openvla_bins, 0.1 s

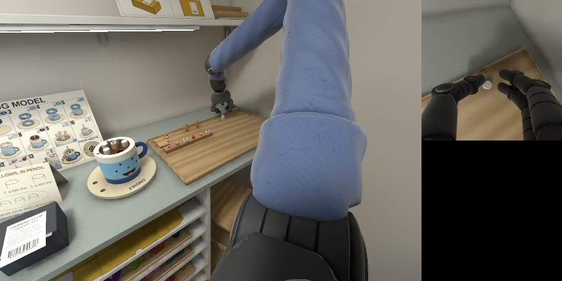R 75 -183 1103, 16 40 90, 97 -25 -6, 25, tips 0 -25 177, 15 24 178, -15 23 178. Base. Head -60 32. Camera 493, 0 -85 -53

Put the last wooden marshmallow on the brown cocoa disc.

127 133 130 129 129 126 43 128 128 128 128 128 128 128 128 128 128 128 128 128 128
